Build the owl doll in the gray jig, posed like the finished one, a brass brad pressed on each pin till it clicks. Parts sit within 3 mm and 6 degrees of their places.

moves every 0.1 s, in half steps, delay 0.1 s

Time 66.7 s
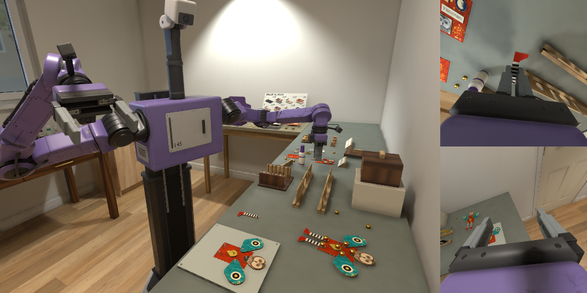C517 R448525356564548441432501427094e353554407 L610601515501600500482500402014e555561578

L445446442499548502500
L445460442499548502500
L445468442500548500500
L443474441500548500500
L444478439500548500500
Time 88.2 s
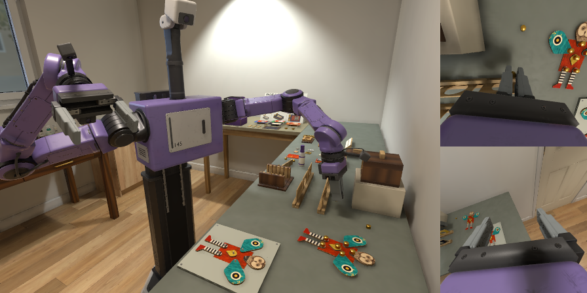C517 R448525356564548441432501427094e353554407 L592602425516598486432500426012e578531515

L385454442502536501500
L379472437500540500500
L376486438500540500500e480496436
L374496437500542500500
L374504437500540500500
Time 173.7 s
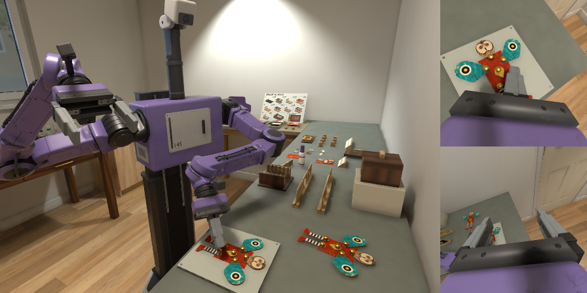C517 R448525356564548441432501427094e353554407 L496610380524573436406500465000e547566470

L501518498
L503522499
L503524499
L503524499
hold
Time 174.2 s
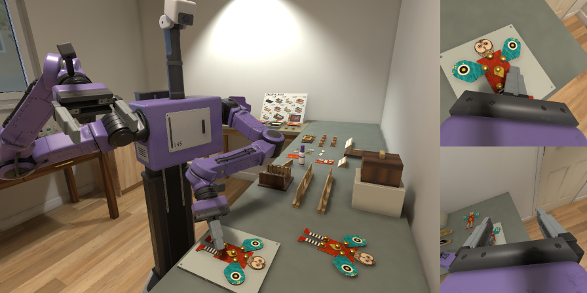C517 R448525357564548441432501427094e353554407 L496611380524572435406500465000e546567470

hold
L503518499
L503508502
L502504504
L503502502
hold
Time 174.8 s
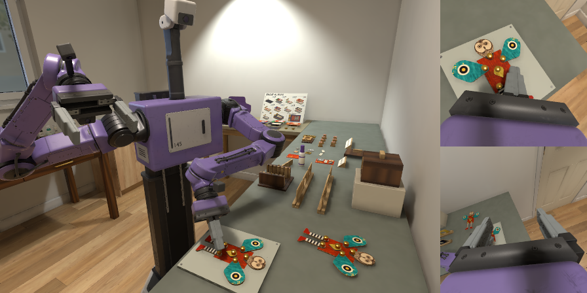C517 R448525356564548441432501427094e353554407 L496611380524572435406500465000e547567470

hold
L502496501
L502486501
L502470501
L501454506
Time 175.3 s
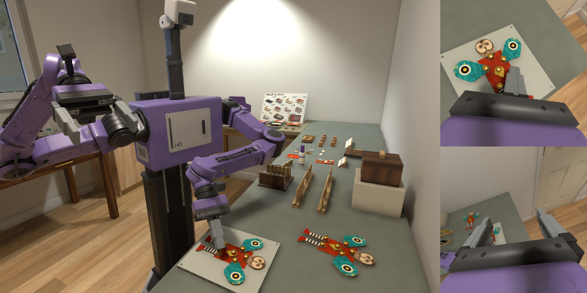C517 R448525356564548441432501427094e353554407 L496610380524573436406500465000e547567470

L504440524502500501500e519472503
L505430547503500502540e531466511
L508428565506500502540
L511432574506500502540
L510446569506500502540
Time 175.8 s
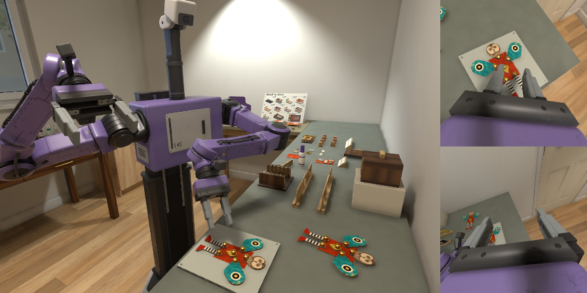C517 R448525356564548441432501427094e353554407 L497597387523574437406499465052e552560471

L509460559504500501540
L506478542504500501514
L505490529
hold
hold
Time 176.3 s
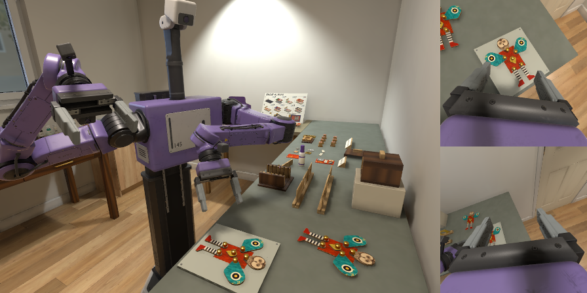C517 R448525356564548441432501427094e353554407 L499590398522576439406500465094e558555475

L501500503
hold
hold
L500500500
hold
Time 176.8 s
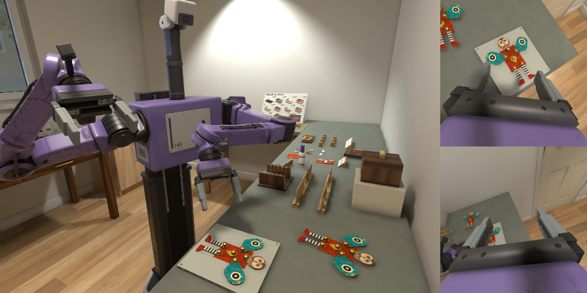C517 R448525356564548441432501427094e353554407 L499590398522576439406500465094e558554475

hold
hold
hold
hold
hold
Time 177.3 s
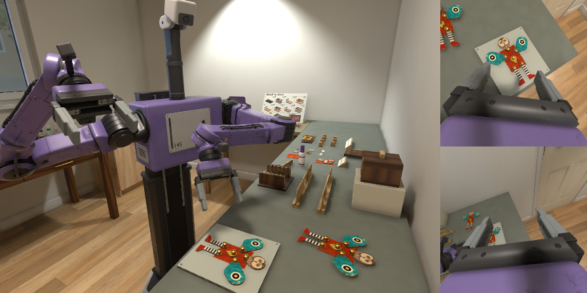C517 R448525356564548441432501427094e353554407 L499590398522576439406500465094e558554475

done
